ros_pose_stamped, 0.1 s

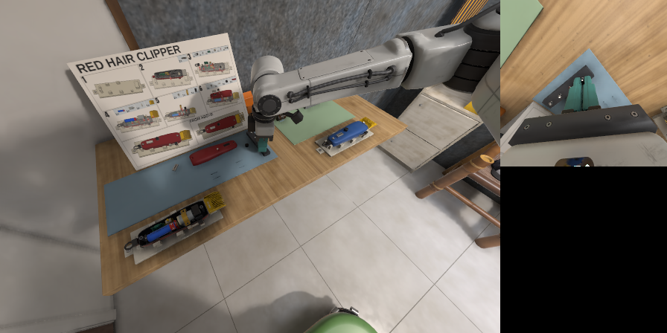R 823 -52 881, 0 0 -100, -88 47 0, 7. Base. Head -28 54. Camera 506 161 1298, 51 -27 -81, -47 -88 0
pose: {position: {x: 0.8232, y: -0.0522, z: 0.8808}, orientation: {x: 0.514, y: -0.858, z: 0.000, w: 0.001}}
gripper: {position: 0.0069}
base: {forward: 0.0000, left: 0.0000, turn_left: 0.000}
head: {pan: -0.488, tilt: 0.950}

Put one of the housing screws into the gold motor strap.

gripper: {position: 0.0002}
base: {forward: -0.0001, left: -0.0001, turn_left: 0.000}
